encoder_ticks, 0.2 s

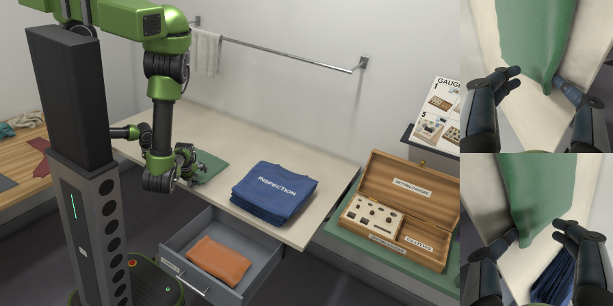R joints -27 -22 102 -3 -73 27, 402 -116 841, 74 1 -67, 67 0 74, 53, tips 0 -36 146, 12 34 147, -12 33 147. L joints -27 -22 102 -4 -73 28, 400 123 840, 75 1 -67, -67 -1 -75, 52, tips 0 36 146, 12 -33 146, -12 -33 146. Torso joints 758. Base. Camera -682 -958 1854, 72 45 -53, 57 -81 8
1743,1800,3209,2012,1220,2359,53,0,-36,146,12,34,147,-12,33,147,1746,1795,3211,2001,1220,2370,52,0,36,146,12,-33,146,-12,-33,146,758,0,0,2048

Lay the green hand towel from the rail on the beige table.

1733,1784,3245,2014,1195,2372,57,0,-40,146,12,34,147,-12,33,146,1732,1777,3249,2005,1194,2393,57,0,41,146,12,-33,147,-12,-34,147,758,0,0,2048
